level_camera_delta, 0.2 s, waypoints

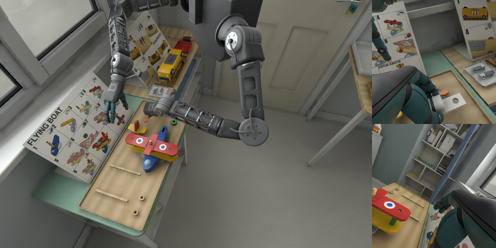R -318 700 577, -3 94 -33, -33 -32 -89, 96, tips 15 -12 123, 23 106 124, 6 106 125, -10 41 66. L -171 803 667, 11 93 35, 95 0 -30, 26, tips 15 -26 124, 24 -67 125, 6 -67 125, -10 -42 56. Base. Camera 867, -2 81 59, 100 3 0

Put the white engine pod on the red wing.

R500500499t500500500i499500500m500500500r500500500 L498471469500500500485t502480494i499511497m500509497r500500501 B500500500
